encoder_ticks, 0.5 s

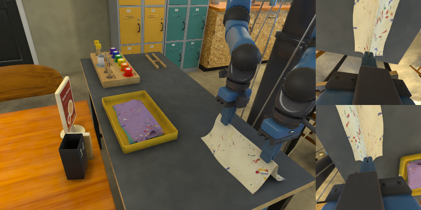R joints -55 20 69 -1 -88 -35, 359 173 91, 3 0 -100, 100 -1 3, 2. L joints 26 -8 104 0 -94 -116, 359 347 91, 2 0 -100, -100 0 -2, 2. Torso joints 802. Base. Camera 821 587 509, -37 -75 -54, -91 41 5
1423,2273,2835,2034,1047,1655,2,2339,1953,3228,2053,977,732,2,802,0,0,2048

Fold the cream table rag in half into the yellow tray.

1451,2272,2955,1991,956,1619,0,2302,1980,3321,2075,904,774,4,802,0,0,2048
